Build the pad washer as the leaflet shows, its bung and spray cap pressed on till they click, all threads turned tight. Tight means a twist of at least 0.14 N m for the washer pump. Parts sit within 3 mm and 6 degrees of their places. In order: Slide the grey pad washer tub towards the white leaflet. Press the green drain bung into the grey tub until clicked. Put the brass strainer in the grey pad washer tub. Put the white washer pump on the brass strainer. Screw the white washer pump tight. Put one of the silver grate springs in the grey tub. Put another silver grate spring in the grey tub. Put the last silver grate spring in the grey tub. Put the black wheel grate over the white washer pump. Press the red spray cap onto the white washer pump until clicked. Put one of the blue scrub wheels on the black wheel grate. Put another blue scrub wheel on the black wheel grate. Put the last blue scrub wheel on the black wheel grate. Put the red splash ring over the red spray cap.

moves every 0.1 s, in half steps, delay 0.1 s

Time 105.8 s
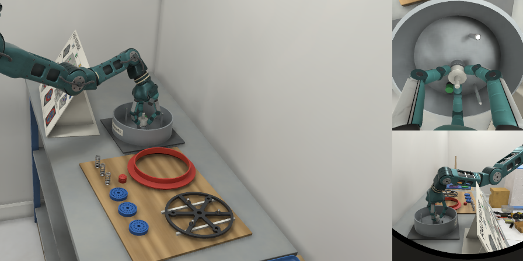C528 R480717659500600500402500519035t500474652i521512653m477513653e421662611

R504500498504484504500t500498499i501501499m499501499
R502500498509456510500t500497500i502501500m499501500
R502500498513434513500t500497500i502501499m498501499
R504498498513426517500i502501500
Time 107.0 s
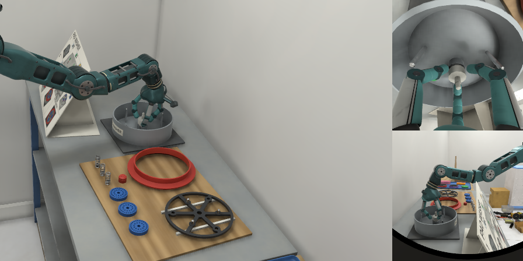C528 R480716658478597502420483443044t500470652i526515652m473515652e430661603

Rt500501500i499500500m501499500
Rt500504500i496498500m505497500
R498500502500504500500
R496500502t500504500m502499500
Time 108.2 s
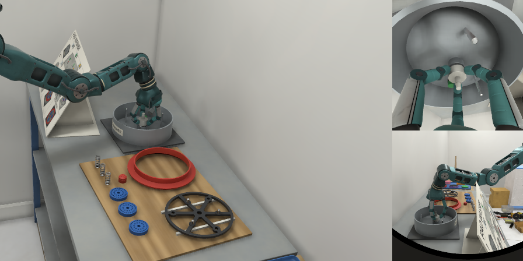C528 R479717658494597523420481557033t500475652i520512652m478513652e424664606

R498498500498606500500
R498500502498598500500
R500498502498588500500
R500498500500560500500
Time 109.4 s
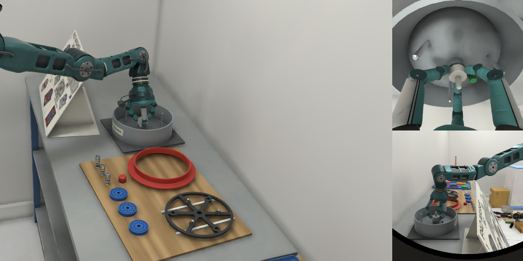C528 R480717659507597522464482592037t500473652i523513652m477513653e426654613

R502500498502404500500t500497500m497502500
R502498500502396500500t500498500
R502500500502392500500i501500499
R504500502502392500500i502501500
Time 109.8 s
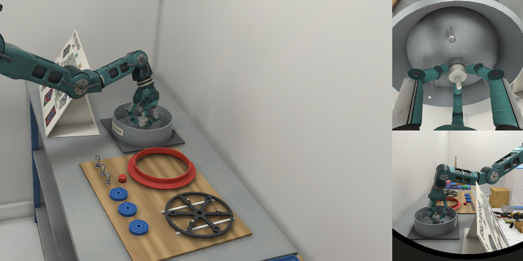C528 R480716659487597520407481532041t500471652i524514652m474515653e425664606

R502502502502394498500
R502498502502394498500t500499500
R502498502500400498500
R502498502502410498500
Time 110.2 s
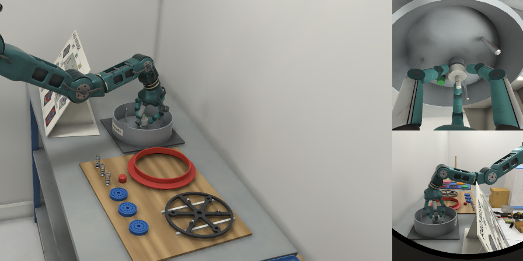C528 R480716659478597508408482465043t500470652i525515652m474515653e428662604

R502500500502442500500
R502500500500478500500
hold
hold
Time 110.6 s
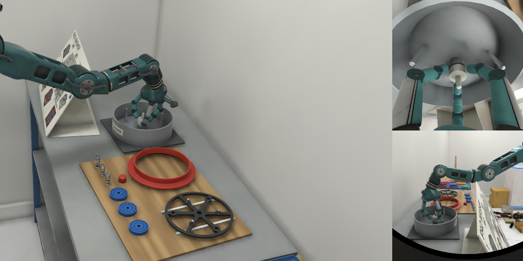C528 R480716659476597502420482442043t500470652i525515652m474515653e430660604

hold
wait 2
R498502498
hold
hold
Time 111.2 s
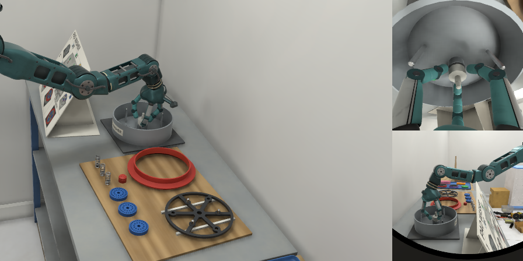C528 R480716659476597502420482443043t500470652i525515652m474515653e430660603

hold
R500500500500502500500t500504500i497498500m504497500
R500500502500504500500t500505500i496498500m505497500
R500500502500506500500
R500500500500512500500t500505500i496498500m505497500
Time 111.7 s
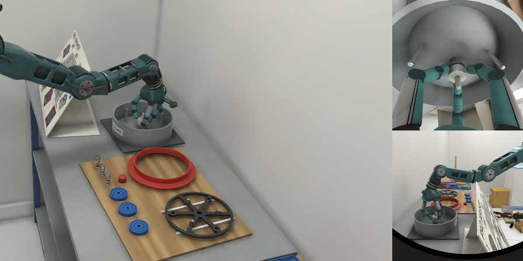C528 R480717659476597503419482444037t500473652i523513652m477513653e430660603

R498500498500546500500t500502499i497498499m504498498
R498500496498582500500t500506498i492495497m509495496
R496502496498602500500t500510496i487493494m514492493
R496500496500606500500t500511495i487492494m514492493
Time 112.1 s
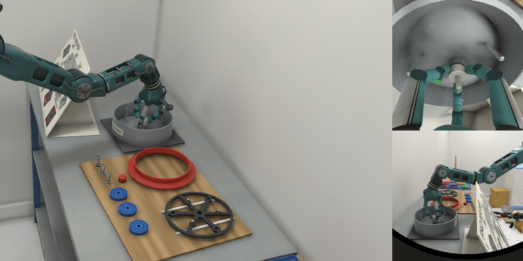C528 R480717659480597512403482484034t500474653i522512652m478513653e426665604

R496500498500608500500
R496500498500608500500
R496500500500608500500t500510496
R496500500498606502500
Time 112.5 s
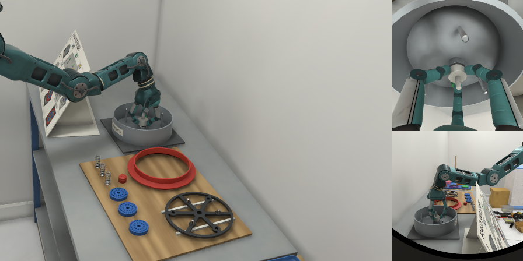C528 R479717659496597524422482560033t500475652i521512652m479512652e424662608

R496500500498598502500
R498500500500584500500
R498498500500550500500
R498498500500518500500
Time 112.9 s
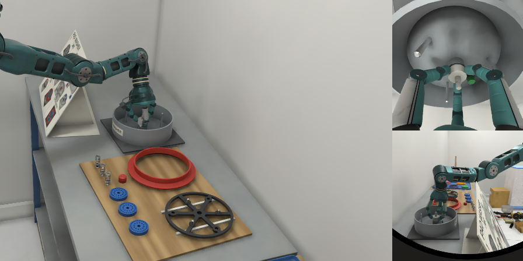C528 R479717659511597521477482596033t500475652i521512652m479512652e426650614

hold
hold
R500500500500496500500t500508497i491495496m510494495
R500500500500494500500t500503499i497498499m504498499
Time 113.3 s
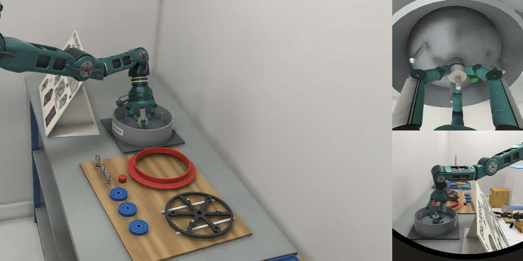C528 R479717659512597520481482596033t500475652i521512652m479512652e426649614

R500500500502492500500t500499500i501500500m499500500
R500500500502486500500t500498500
R502500500500452500500t500498500i502501500m499501500
R504500500500416500500t500498500i502501500m498501500
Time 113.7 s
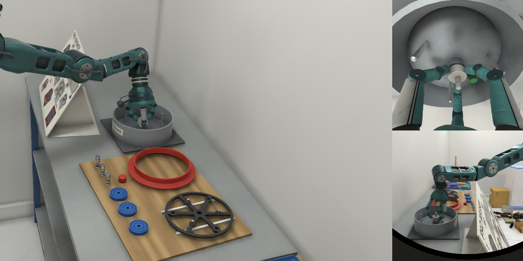C528 R479717659509597522470482594037t500473652i522513652m477513653e425655612

R504498500502398500500t500498500
R504498500502394500500i502501500
R504498500500392500500i502501500m498501500
R504500500500392498500
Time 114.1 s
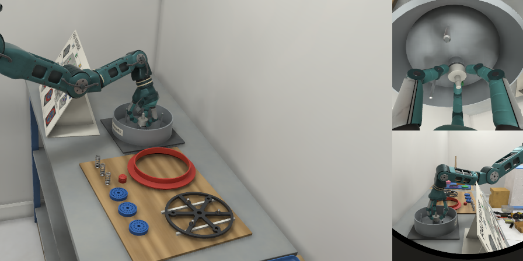C528 R479717659491597522414481547041t500470652i524514652m475514653e425664606

R502500502502392498500
R502500502502394500500
R502500502500402500500
R502498502500416498500
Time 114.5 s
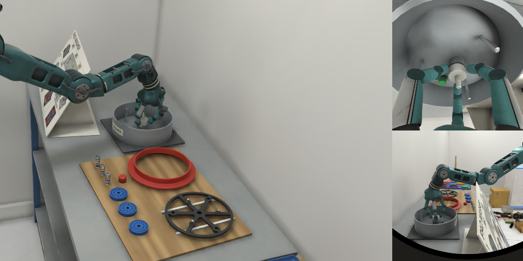C528 R480717659478597509407481469043t500470652i526515652m474515653e429662604

R502500500502448498500
hold
hold
hold
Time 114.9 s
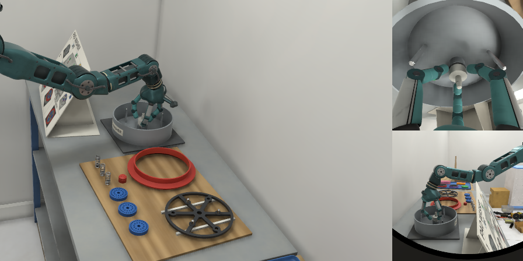C528 R480717659477597502421482442043t500470652i526515652m474515653e430660603

R500500498498504500500t500504500i496498500m505497499
R500500498498508500500
R498500500500508500500m505497500
R498500500500512500500i496498500m499500500
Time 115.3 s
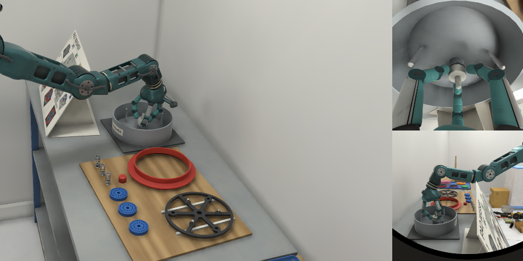C528 R480717659477597503419482445037t500473652i523513652m477513652e430661603

R498500498498546500500i498499500m502499500
R498502496498584500500t500506498i493496497m507496497
R496500496500602500500t500509497i490494495m512493495
R498500498500606500500t500512496i488493494m514492494
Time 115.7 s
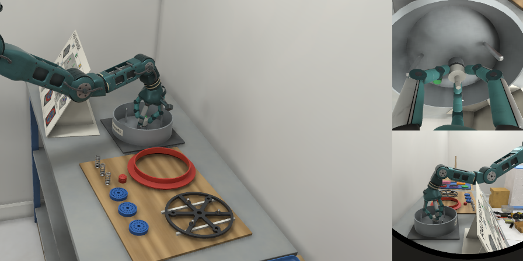C528 R479717659481597514402482495034t500473652i521512652m478513652e426665604

R498500498500608500500m513492494
R496500498500608500500
R496500498498606500500
R496500500498606500500t500510496m512492494
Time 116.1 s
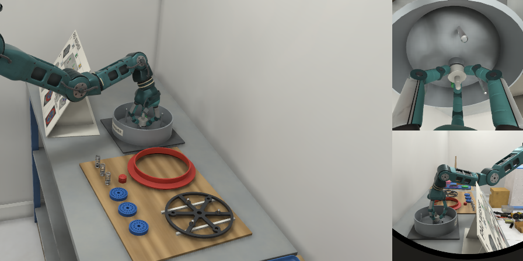C528 R479717659495597523422482560033t500474652i520512651m478513652e424662608

R498500500500600500500
R498498500500584500500
R498498498500550502500t500509496i491494496m510493495
R500498498500518502500t500507497i493495497m509494496
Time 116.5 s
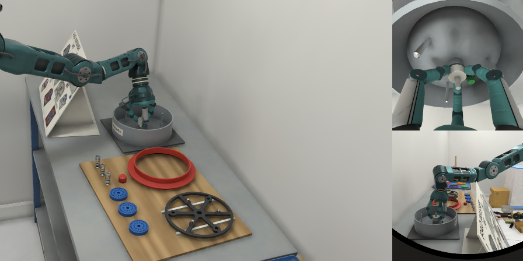C528 R479717659511597520477483596033t500474652i520512652m478513652e426650614

Rt500508497i492494496m510493495
Rt500510496i490493495m512492494
R500498498500500500500i489493495m512491494
Ri489493495m512491494
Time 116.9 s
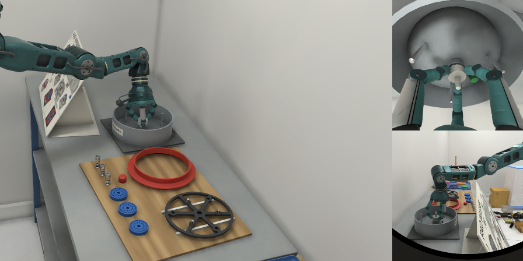C528 R479717659511597520481483597033t500474652i521512652m478513652e427648615

Ri489493495m512491494
Ri489493495m512491494
Rt500509497i491494496m510493495
R500498498502496500500t500504499i496497499m504497499
R500500498502494500500t500499500i501500500m499500500
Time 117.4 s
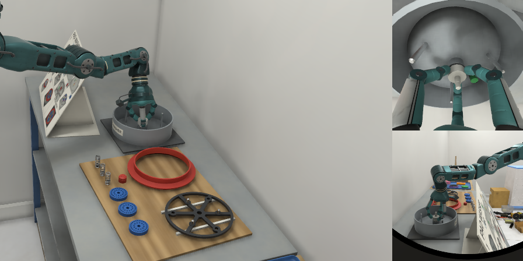C528 R479717659511597519481483597033t500474652i521512652m478513652e427649615

R500500498502492500500t500499500
R502500498500490500500t500498500i501501500m499501500
R504500500500462500500t500497500i502501500m499501500
R504500500502426500500t500498500
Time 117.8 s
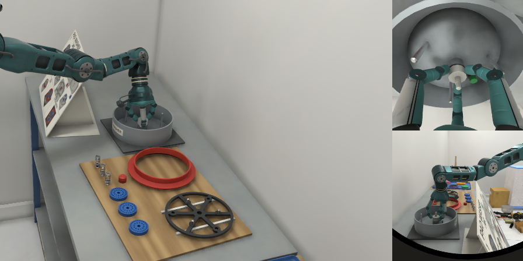C528 R479717659508597521467483593038t500472652i523513652m476514653e426653613

R504500500502404500500
R504498500502394500500i502501500
R502498500502392500500t500499500i502501500m499501500
R502500500502392498500i502501500
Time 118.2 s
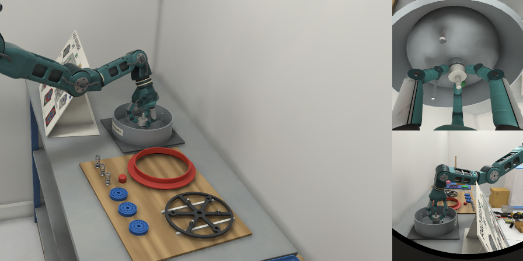C528 R479717659492597522417481552041t500471652i524514652m475514653e424664606

R502502502502392498500
R502500502500392498500i501501500
R502500502500398498500
R502500502500408500500
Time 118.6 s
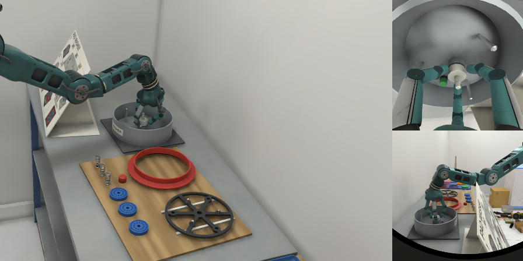C528 R479717659479597510405482475043t500470652i526515652m474515653e428663603

R502500500502438500500
hold
R500500498500496500500
hold
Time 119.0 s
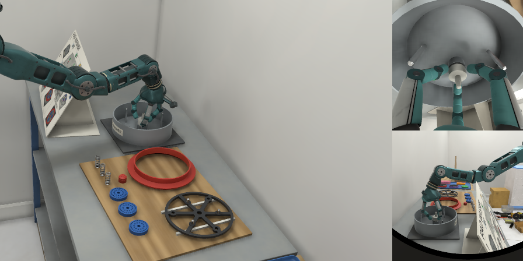C528 R480717659476597503421482442043t500470652i526515652m474515653e430661603

hold
R500502500500504500500m502499499
R500502500498506498500t500504500i496498500m505497499
R500500500498506498500m505497500
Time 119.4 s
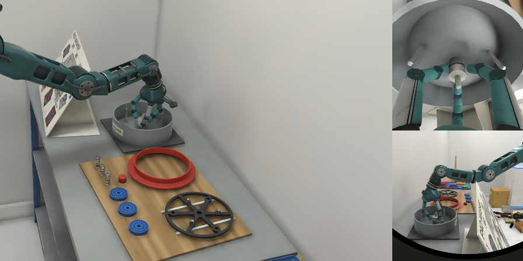C528 R480717659477597503420482443043t500470652i526515652m475515652e430661603

R500500500500512500500t500504500
R500500498500546500500t500499500i496498500m499500500
R498500496500584500500t500499500i496498500
R498500496500602500500t500503499i497499499m505497498
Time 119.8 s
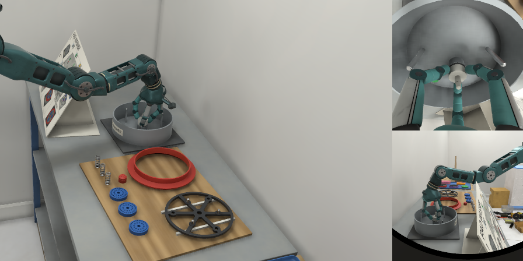C528 R480717659478597508408482466037t500472652i522513652m477513653e427664603

R498500498500606500500t500508497i493496496m511494496
R496500500500608500500t500512496i488493494m516491494
R496500500500608500500t500511496i488493494m516491493
R498500500500608500500
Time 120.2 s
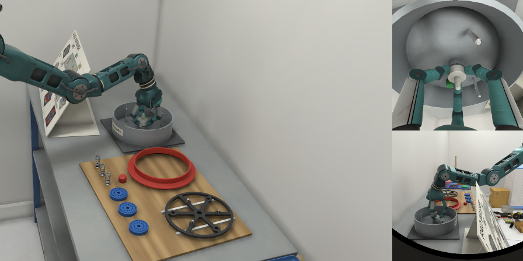C528 R479717659491597522412482543033t500474652i520512651m478513652e424664607

R498500502500606500500
R498500502500598500500
R498500502500584502500
R500500500500550502500
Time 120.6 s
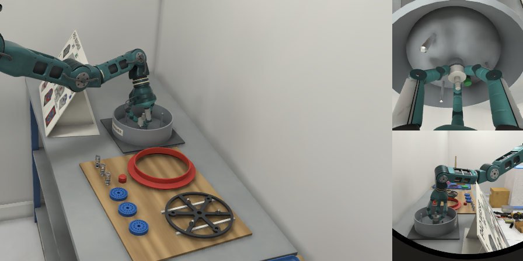C528 R479717659509597522466482592033t500474652i520512651m478513652e426652613

R500500498500518500500t500509497i490494496m514493494
Rt500508498i491495497m512493495
Rt500509497i490495496m514493494
Rt500507497i492495496m511494495
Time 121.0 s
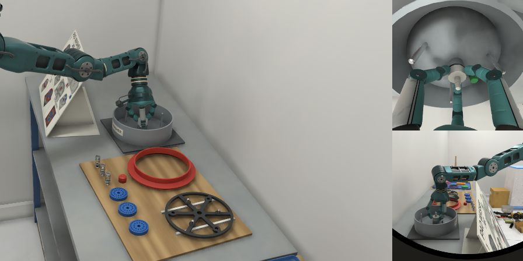C528 R479717659512597520480482596033t500474652i520512652m478513652e426650614

R502500500500498500500t500502499i497498499m504498499
R502500500500494500500t500499500i501500500m499500500
R502500500500494500500t500499500
R502500500500488500500t500498500i502501500m499501500
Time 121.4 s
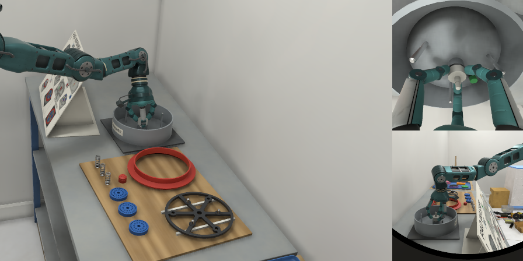C528 R479717659511597520478483596036t500473652i522513652m476514653e426650614

R502500500502454500500t500497500i502501500m498501500
R502502500502416502500
R504500498500398502500
R504498500500394500500i502501500m499501500
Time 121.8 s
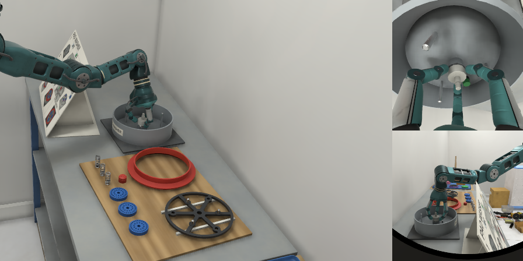C528 R479717659498597523432481571041t500470652i524514652m475515653e424661609

R502500500502392500500i502501500
R502500500502392500500i502501500
R502500500500392498500
R504498502500394498500
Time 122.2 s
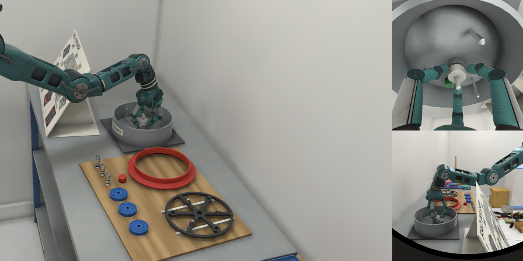C528 R479717659481597515402481498043t500470652i525515652m474515653e426665604

R502500502502402500500
R502500502502416500500
R502500500500448498500
hold
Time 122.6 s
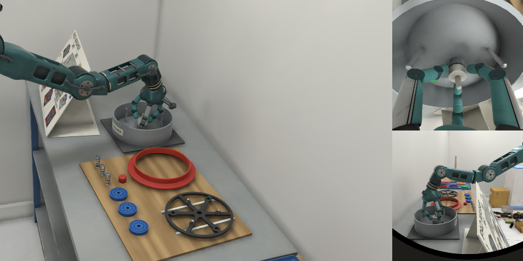C528 R480717659477597502420482443043t500470652i526515652m474515653e430660604

hold
hold
R498500500502504502500t500504500i496498500m505497499
R498502500502506502500
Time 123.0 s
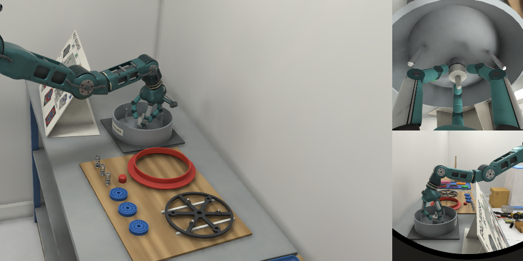C528 R480717659476597503420482443042t500471652i525515652m475515653e430660603

R498502498500506500500t500504500
R498500498498512500500t500499500i500500501
R498500498498546500500t500504498i495497498m505497498
R498502496500584500500t500509497i490494496m509495496
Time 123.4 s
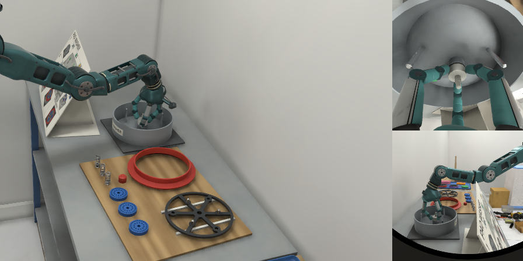C528 R479717659477597506411482458036t500472652i523513653m478512652e428662603

R498500496500602500500t500512496i487492494m512493495
R498500496498606502500i489493495
R496500498498608502500
R496500498498608500500
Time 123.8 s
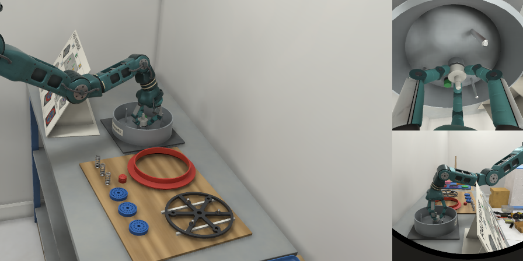C528 R479717659488597521408481534033t500473652i521512652m479512652e424665605

R496500498498608500500m511493495
R494500498500606502500
R494500498500598502500
R496500498498584502500
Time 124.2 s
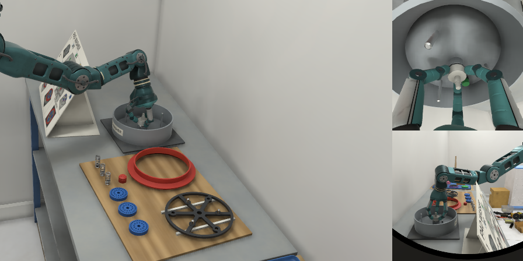C528 R479717659507597523459481589033t500474652i521512652m479512652e425657611

R496500498498550502500i490493495m511492494
R496498498500518502500i490493495m511492494
Ri490493495m511492494
Ri490493495m511492494
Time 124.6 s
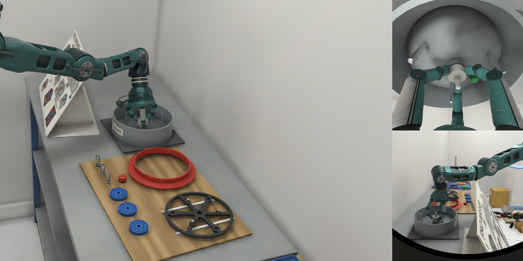C528 R479717659512597520481482597033t500474652i521512652m479512652e426650614

R498498498500500500500i490493495m511492494
Ri490493495m511492494
Ri490493495m511492495
Ri490493495m511491495
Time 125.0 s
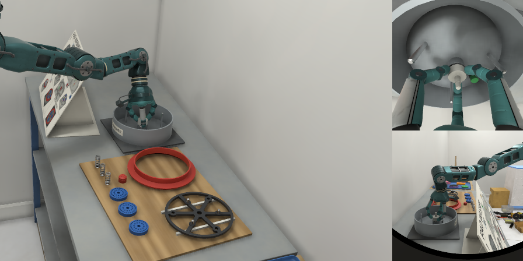C528 R479717659512597520481483597033t500474652i521512652m479512652e426649614

Rt500509497i492494496m510493496
R498498498502496502500t500504499i496497499m504497499
R498500498502494502500t500499500i501500500m500500499
R498500498500492502500t500499500m499500500
R498500498500490502500t500498500i501501500m499501500
R500500502502460502500t500497500i502501500m499500500
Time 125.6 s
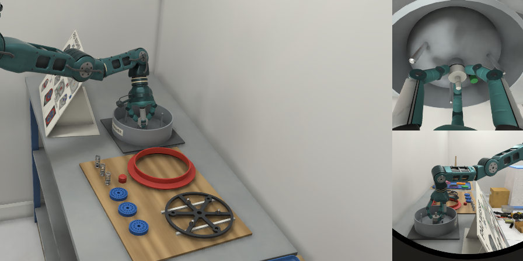C528 R479717659511597520478483596037t500473652i522513652m476514652e426651614

R502500502502420502500t500498500m500500499
R504500500502400500500
R504498500502394498500i502501500
R504498500502392500500m499501500
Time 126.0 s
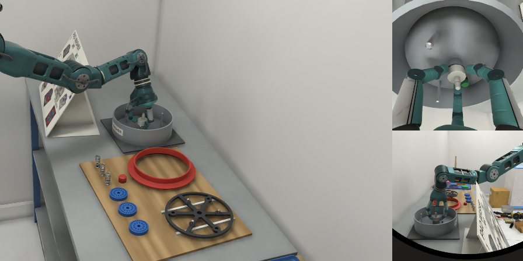C528 R479717659496597523428481567040t500471652i524514652m476514652e424663608

R504500502502392500500
R502500502502392498500
R502500502502392498500
R502500502500398500500
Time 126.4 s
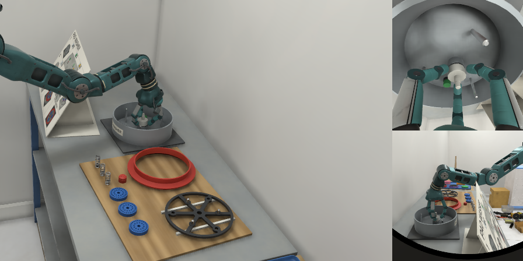C528 R479717659480597514402481492042t500470652i525515652m475514652e427664604

R502498502500410500500
R502500500502442498500
Rt500499500i501500500
Rm499501501
